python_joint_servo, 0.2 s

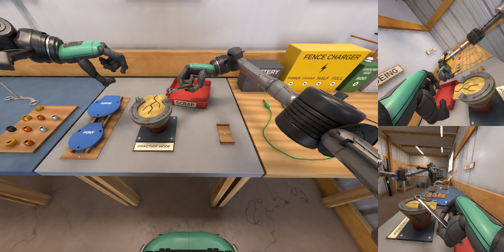R joints 93 10 -69 29 142 -89 -52, 598 18 115, -52 51 -69, 26 86 44, 0, tips 17 41 106, 19 50 108, 7 45 63, -10 43 56, -22 42 51. L joints 84 68 -57 93 139 -61 -58, 554 207 187, 17 -50 -85, -26 81 -53, 16, tips 17 -25 107, 17 -69 108, 6 -43 74, -10 -40 66, -21 -39 60. Torso joints 169. Base. Head 0 34. Camera 184 0 370, 68 0 -73, 0 -100 0
right.servo_j([1.625, 0.169, -1.204, 0.509, 2.478, -1.545, -0.902])
right.gripper.move(0.000)
right.move_thumb(0.017, 0.041, 0.106)
right.move_index(0.019, 0.050, 0.108)
right.move_middle(0.007, 0.045, 0.063)
right.move_ring(-0.010, 0.043, 0.056)
right.move_little(-0.022, 0.042, 0.051)
left.servo_j([1.472, 1.193, -1.003, 1.620, 2.419, -1.071, -1.009])
left.gripper.move(0.016)
left.move_thumb(0.017, -0.025, 0.107)
left.move_index(0.017, -0.069, 0.108)
left.move_middle(0.006, -0.043, 0.074)
left.move_ring(-0.010, -0.040, 0.066)
left.move_little(-0.021, -0.039, 0.060)
torso.move(0.169)
base.move(0.000, 0.000, 0.000)
head.move(-0.001, 0.600)

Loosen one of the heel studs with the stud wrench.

right.servo_j([1.625, 0.177, -1.206, 0.525, 2.475, -1.539, -0.898])
right.move_thumb(0.021, 0.059, 0.094)
right.move_index(0.023, 0.035, 0.096)
right.move_ring(-0.011, 0.043, 0.056)
left.move_thumb(0.018, -0.025, 0.107)
left.move_little(-0.021, -0.039, 0.059)
